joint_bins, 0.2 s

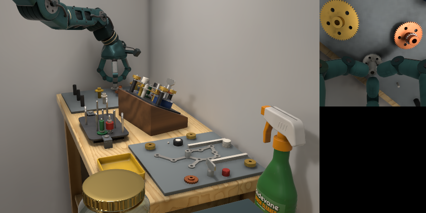R joints -5 39 45 -22 -49 -145, 642 14 37, 0 0 -100, -93 36 0, 14, tips 0 -15 135, 14 8 134, -13 8 135. Torso joints 740. Base. Camera -384 -744 379, 83 46 -32, 49 -87 1

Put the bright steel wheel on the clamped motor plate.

128 128 128 128 128 128 27 128 128 129 128 128 130 128 128 130 128 128 128 128
